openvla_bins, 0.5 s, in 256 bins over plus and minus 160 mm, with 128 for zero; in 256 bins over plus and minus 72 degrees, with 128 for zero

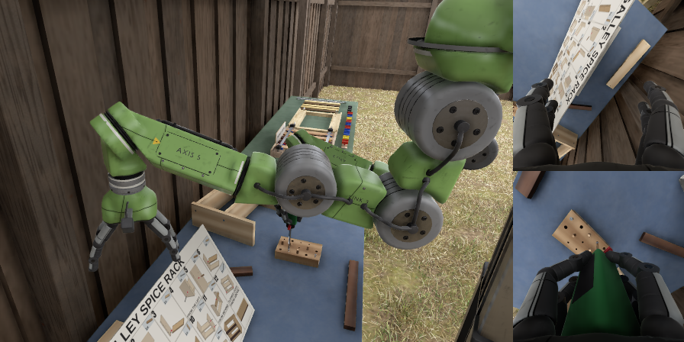R 114 148 1126, -7 89 44, -88 16 -45, 18, tips 20 -16 144, 18 18 145, -18 18 145, -18 -18 145. L -233 161 671, -6 89 45, -97 6 -25, 126, tips 18 74 147, 18 -74 147, -18 -74 147, -18 74 147. Base. Camera 790, 3 -90 -43

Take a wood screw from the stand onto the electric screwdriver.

127 129 129 128 129 128 6 128 128 128 128 128 128 128 128 128 128 128 128 128 128 128 128 128 128 254 128 128 128 128 128 128 128 128 128 128 128 128 128 128 128
